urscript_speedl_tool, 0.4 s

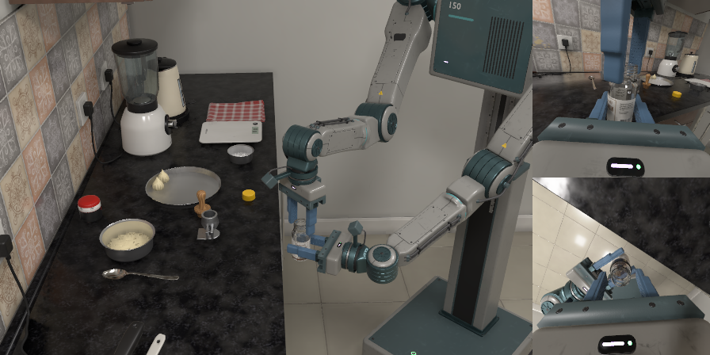R 68 799 1175, 0 100 0, -61 0 80, 52. L 56 857 1178, -91 0 41, 41 0 91, 41. Camera 961, -1 50 87, 100 2 0

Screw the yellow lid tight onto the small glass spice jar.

speedl(in_tool([-0.008, 0.022, -0.060, 0.00, 0.00, 0.00]), a=5) # right
rq_move(134) # right
speedl(in_tool([0.000, 0.000, 0.000, 0.00, 0.00, 0.00]), a=5) # left
rq_move(183) # left
